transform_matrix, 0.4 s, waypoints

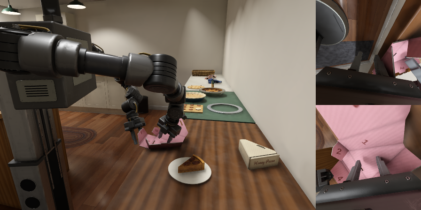R 471 85 887, -23 37 -90, 70 -58 -41, 44. L 337 132 857, 24 -47 -85, 87 -28 40, 35. Base. Camera 404 -761 1320, 4 96 -28, 100 -5 -2
right matrix: 0.677 0.700 -0.227 0.471 0.725 -0.581 0.370 0.085 0.128 -0.415 -0.901 0.887; gripper: 0.044
left matrix: 0.429 0.871 0.241 0.337 0.835 -0.280 -0.474 0.132 -0.346 0.404 -0.847 0.857; gripper: 0.035
base: 0.000 0.000 0.000

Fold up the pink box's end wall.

right matrix: 0.678 0.697 -0.234 0.470 0.724 -0.577 0.378 0.086 0.129 -0.426 -0.896 0.884
left matrix: 0.431 0.870 0.239 0.355 0.834 -0.283 -0.474 0.127 -0.345 0.403 -0.847 0.885; gripper: 0.036
base: 0.000 0.000 -0.001
